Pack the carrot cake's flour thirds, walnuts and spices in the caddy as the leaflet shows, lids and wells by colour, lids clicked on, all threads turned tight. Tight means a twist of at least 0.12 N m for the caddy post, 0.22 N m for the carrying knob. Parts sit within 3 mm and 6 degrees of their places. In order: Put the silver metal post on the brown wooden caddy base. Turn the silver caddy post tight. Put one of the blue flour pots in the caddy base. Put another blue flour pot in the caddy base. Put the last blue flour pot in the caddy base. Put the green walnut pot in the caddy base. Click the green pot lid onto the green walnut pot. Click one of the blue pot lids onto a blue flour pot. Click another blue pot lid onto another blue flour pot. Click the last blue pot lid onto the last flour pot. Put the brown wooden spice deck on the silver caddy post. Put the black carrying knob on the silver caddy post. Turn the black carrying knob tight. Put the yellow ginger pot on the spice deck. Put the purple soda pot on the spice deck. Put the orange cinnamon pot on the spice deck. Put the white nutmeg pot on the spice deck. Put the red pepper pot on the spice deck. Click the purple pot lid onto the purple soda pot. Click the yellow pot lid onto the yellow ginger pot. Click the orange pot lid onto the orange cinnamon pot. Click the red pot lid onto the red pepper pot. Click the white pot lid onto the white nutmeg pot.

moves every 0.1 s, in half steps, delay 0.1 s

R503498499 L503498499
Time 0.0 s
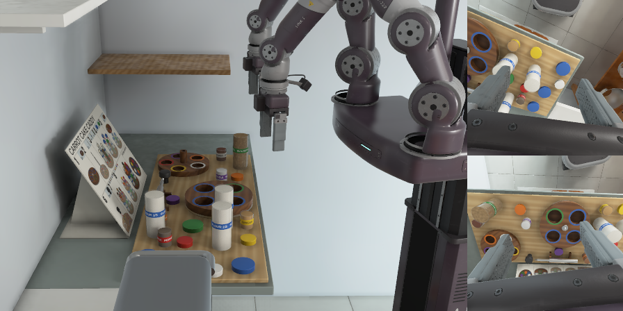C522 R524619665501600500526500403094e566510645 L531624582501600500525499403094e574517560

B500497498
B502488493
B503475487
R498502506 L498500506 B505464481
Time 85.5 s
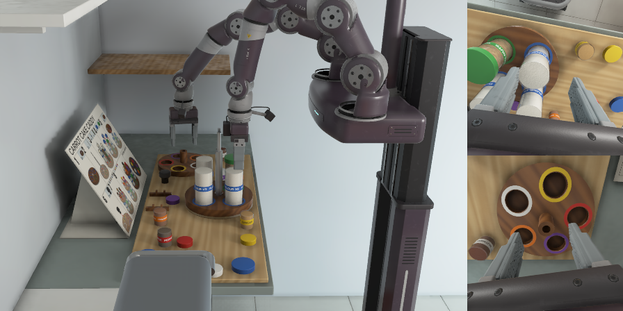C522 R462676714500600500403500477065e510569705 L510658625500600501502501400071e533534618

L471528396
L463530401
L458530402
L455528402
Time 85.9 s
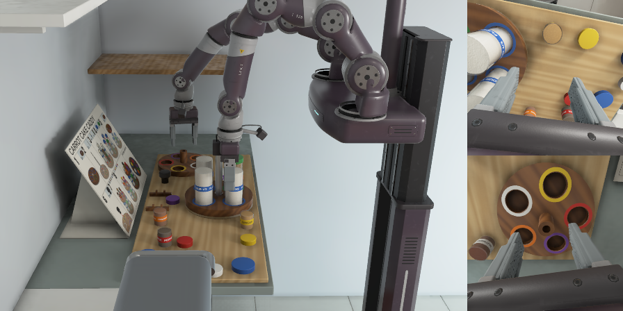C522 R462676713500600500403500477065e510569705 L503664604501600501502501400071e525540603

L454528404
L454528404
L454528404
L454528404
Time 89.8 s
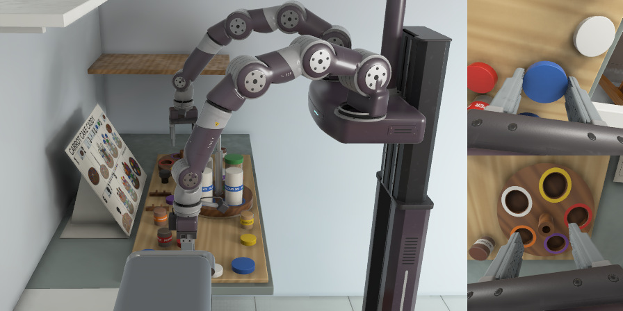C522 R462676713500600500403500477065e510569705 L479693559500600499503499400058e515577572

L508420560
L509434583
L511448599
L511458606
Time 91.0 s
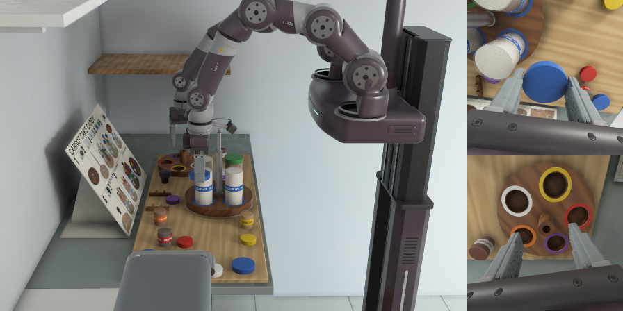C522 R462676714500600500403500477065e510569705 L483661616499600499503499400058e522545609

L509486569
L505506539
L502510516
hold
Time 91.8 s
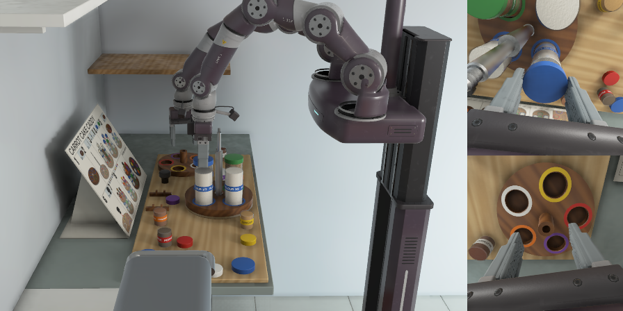C522 R462676714500600500403500477065e510569705 L485658632500600500502500400058e524544618

hold
hold
L502498497
hold
hold
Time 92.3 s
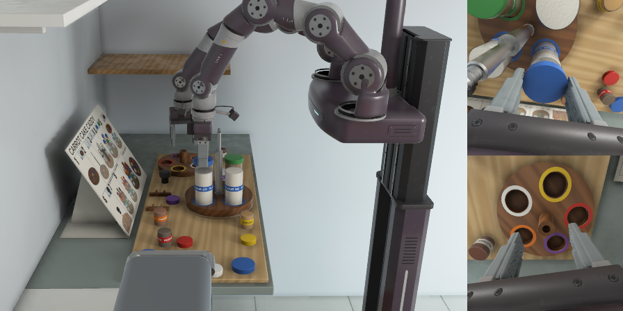C522 R462676714500600500403500477065e510569705 L485658631500600500502500400058e524544618

hold
L504508498
L504516498
L504518498
L503516499
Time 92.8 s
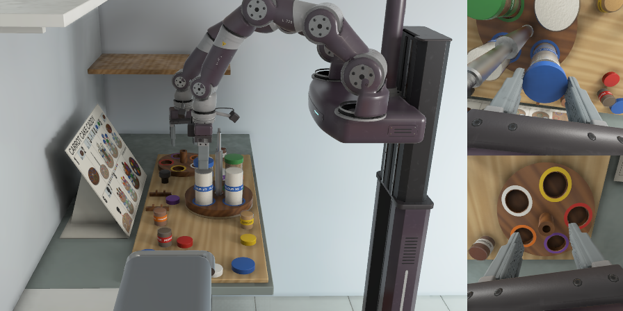C522 R462676714500600500403500477065e510569705 L485660631500600500502500400058e523545618

L503514499
L501510498
L502510497
L502508497
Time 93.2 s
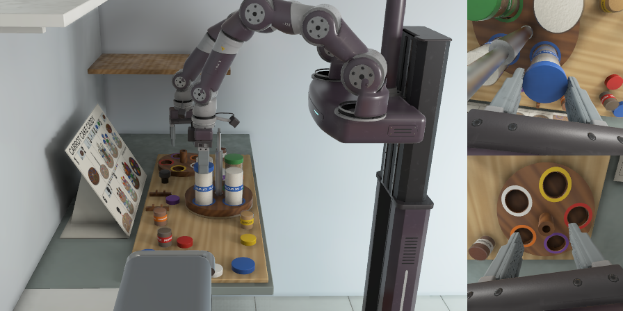C522 R462676714500600500403500477065e510569705 L485664631500600500502500400058e522548619

L503504499
hold
hold
hold
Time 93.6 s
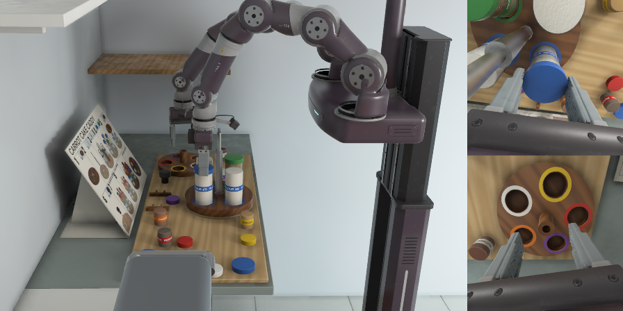C522 R462676714500600500403500477065e510569705 L485665631500600500502500400058e522549619

L501510498
L501518498
L503518499
L503520499
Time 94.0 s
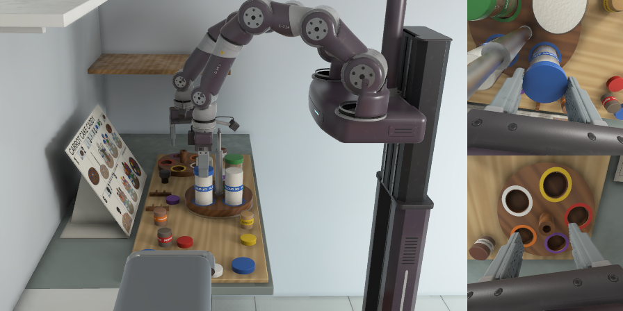C522 R462676714500600500403500477065e510569705 L485666631500600499502499400058e521550619

hold
L504518498
L504504498
L504490498
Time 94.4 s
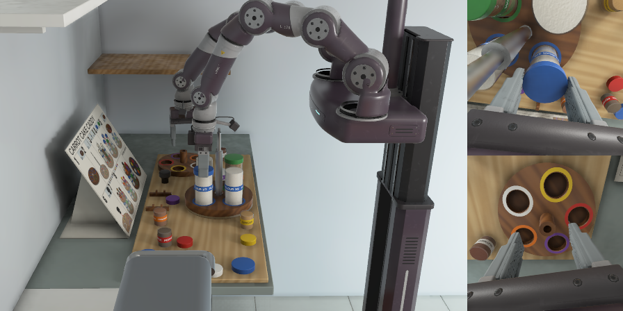C522 R462676713500600500403500477065e510569705 L485666631499600499502500400058e521550619

L503488499
hold
L506494499
hold
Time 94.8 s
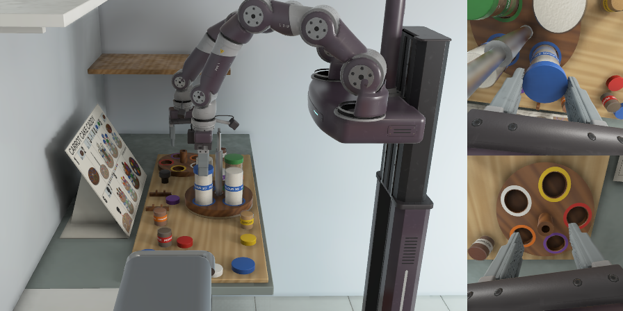C522 R462676714500600500403500477065e510569705 L485665631500600500502500400058e522549619

hold
hold
L501502498
L502506497
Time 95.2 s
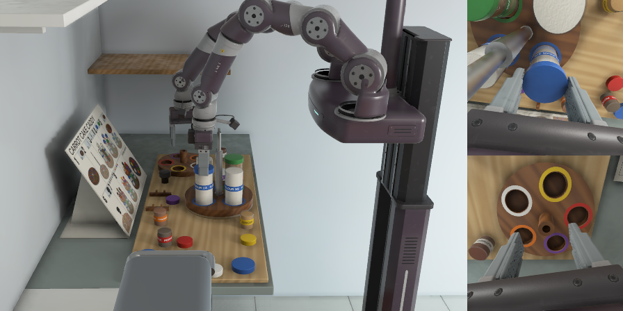C522 R462676714500600500403500477065e510569705 L485665631500600500502500400058e522549619

hold
hold
hold
L503498499500500500514
hold
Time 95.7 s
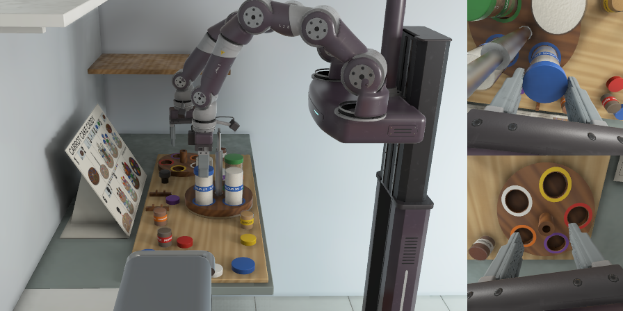C522 R462676714500600500403500477065e510569705 L485666631500600500502500400058e521550619

hold
hold
L502492497
L502478497
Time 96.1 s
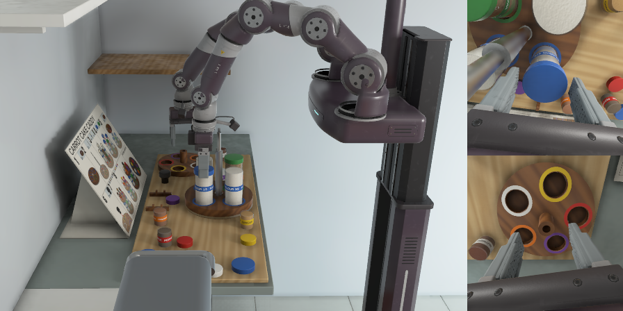C522 R462676714500600500403500477065e510569705 L485666631500600500502500400072e521550619

L508464484
L517454461
L527468434
L535496412
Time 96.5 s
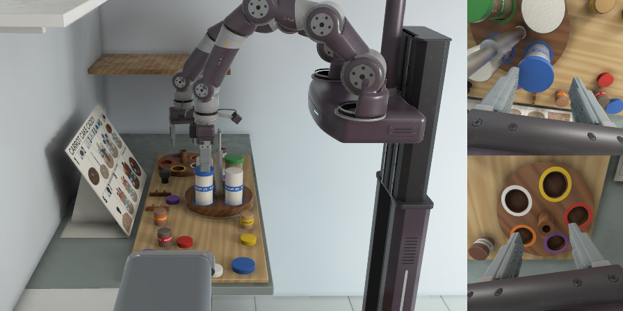C522 R462676714500600500403500477065e510569705 L486659628499600500502500400072e524543616

L537518402
L538524400
L538524400
L540522401
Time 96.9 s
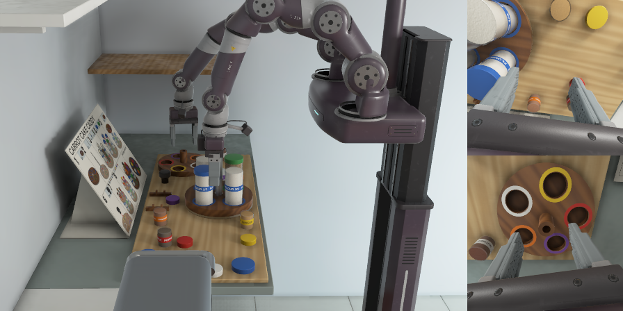C522 R462676713500600500403500477065e510569705 L495662605499600501502501400072e525541604

L540522401
L541522400
L541524400
L538524400
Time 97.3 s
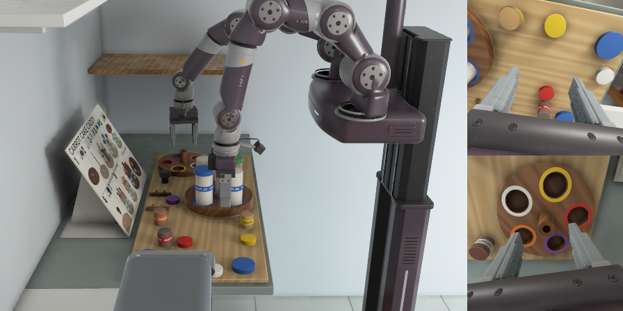C522 R462676713500600500403500477065e510569705 L502666587500600501502501400072e525542589

L540522401
L540522401
L538530408
L535540420
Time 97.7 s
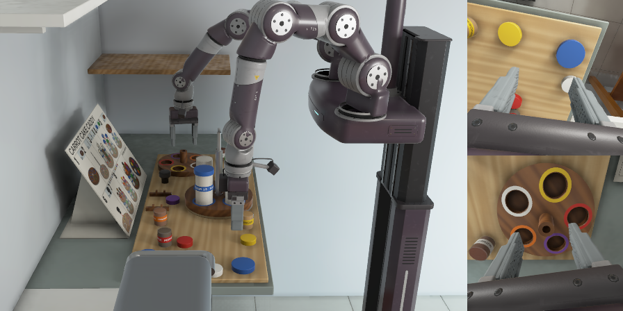C522 R462676713500600500403500477065e510569705 L510672564499600501502501400072e528546573

L524544444
L512542472
L506530492
hold
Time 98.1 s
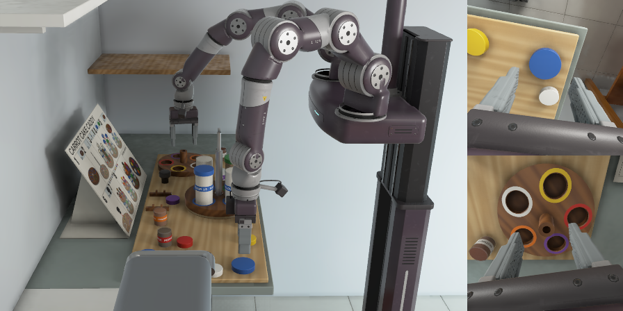C522 R462676713500600500403500477065e510569705 L514681554500600501502501400072e529555562

hold
hold
L503498499
L503508499498500499500
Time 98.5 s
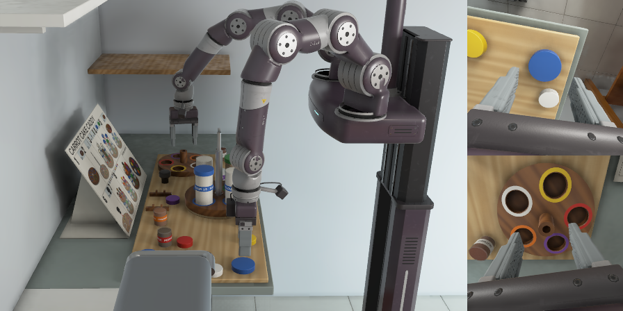C522 R462676713500600500403500477065e510569705 L514682554500600500502500400072e529556562

L502524501
L499542502
L502554501500498500500
L502554501
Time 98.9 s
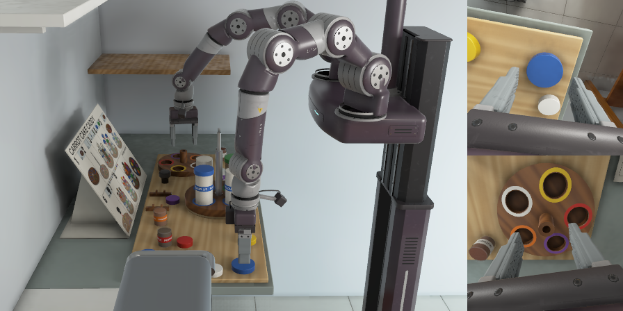C522 R462676713500600500403500477065e510569705 L514688554501600500502500400072e527561561

L503544499
L503528499499500502500
L502510501
L502500501
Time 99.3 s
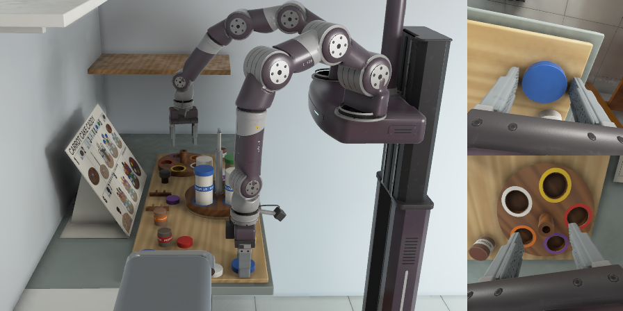C522 R462676713500600500403500477065e510569705 L514697554500600500503500400072e526571560

hold
hold
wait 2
L501498503
hold
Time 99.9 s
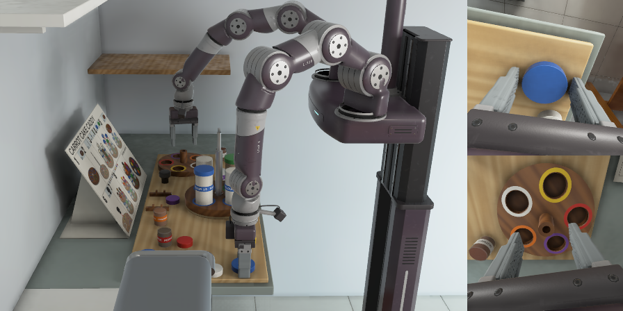C522 R462676713500600500403500477065e510569705 L514697554500600500503500400072e526571560

hold
hold
L503498499500500500460
L503498499500500500460
L502498501500500500460
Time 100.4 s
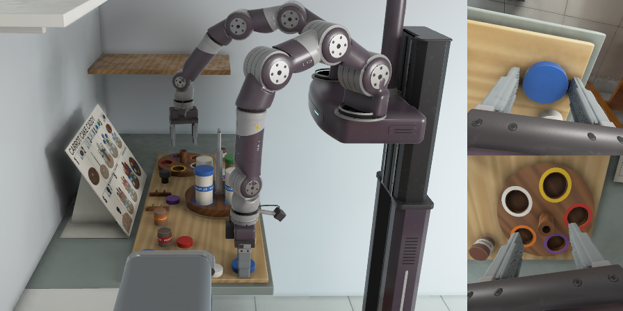C522 R462676713500600500403500477065e510569705 L514697554500600500503500400059e525571561

L502498501500500500490
L502490501500500500490
L502476501500500500490
L502454508
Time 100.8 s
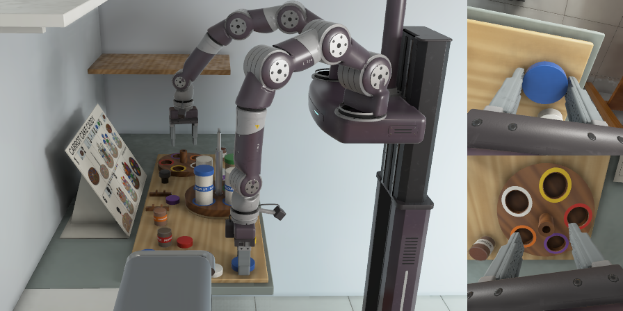C522 R462676713500600500403500477065e510569705 L514696554500600500503500400059e526570561

L501430520
L499422540
L497428565
L495442586
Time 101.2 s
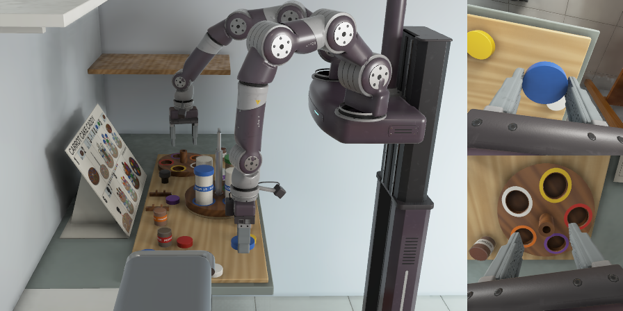C522 R462676713500600500403500477065e510569705 L513683558500600499503499400059e527557565

L493456596
L494466602
L494468602
L496468603
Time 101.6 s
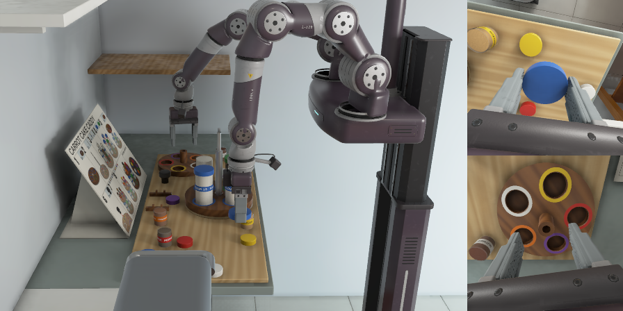C522 R462676713500600500403500477065e510569705 L511672580500600499503499400059e526547582

L496466603
L494466602
L494466602
L494468602
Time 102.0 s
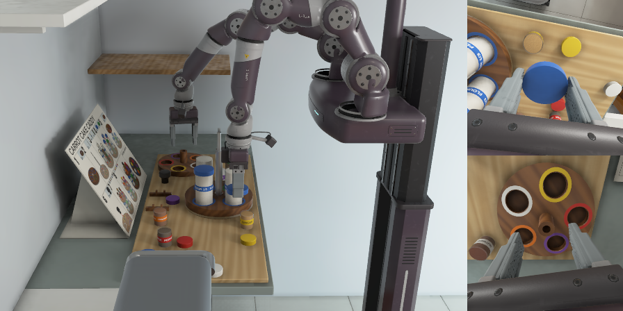C522 R462676713500600500403500477065e510569705 L510665602500600498503498400059e528541599

L494466602
L495466600
L496468596
L496482577
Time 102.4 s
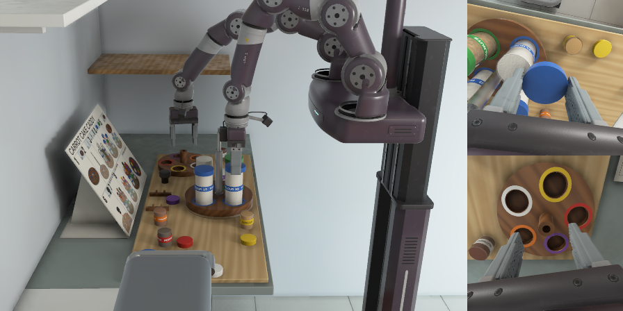C522 R462676714500600500403500477065e510569705 L508658623500600498503498400059e532536614

L498502549
L500512522
hold
L503500499502500501500
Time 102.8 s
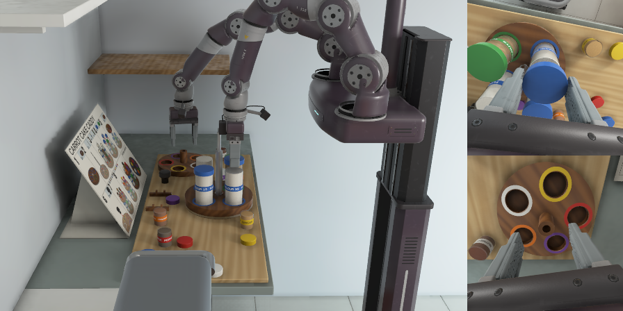C522 R462676714500600500403500477065e510569705 L507658632501600499503499400059e533537621

hold
hold
hold
L501508498
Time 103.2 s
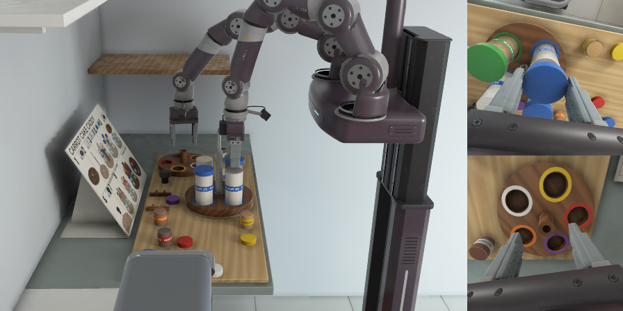C522 R462676714500600500403500477065e510569705 L508658632500600499503499400059e534537621

L501516498
L501518498
L503518499
L503520499
